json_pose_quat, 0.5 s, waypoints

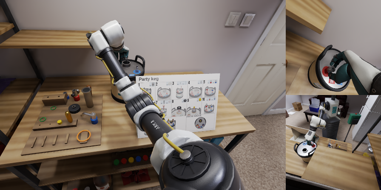R 542 -566 237, 0 0 -100, 49 -87 0, 21, tips 14 29 124, 24 65 125, 6 64 125, -10 41 58, -22 40 52. Base. Head -56 38. Camera 84 -76 609, 38 -65 -65, -83 -56 7
{"arm": {"position": [0.542, -0.566, 0.237], "rotation": [0.001, 0.968, 0.252, -0.001], "gripper": 0.021, "thumb": [0.014, 0.029, 0.124], "index": [0.024, 0.065, 0.125], "middle": [0.006, 0.064, 0.125], "ring": [-0.010, 0.041, 0.058], "little": [-0.022, 0.040, 0.052]}, "base": [0.000, 0.000, 0.000], "head": [-0.979, 0.663]}

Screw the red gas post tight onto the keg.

{"arm": {"position": [0.540, -0.565, 0.237], "rotation": [0.000, 0.696, 0.718, -0.002], "gripper": 0.023, "thumb": [0.015, 0.027, 0.124], "index": [0.024, 0.066, 0.125], "middle": [0.006, 0.065, 0.125], "ring": [-0.010, 0.040, 0.065], "little": [-0.020, 0.038, 0.056]}}
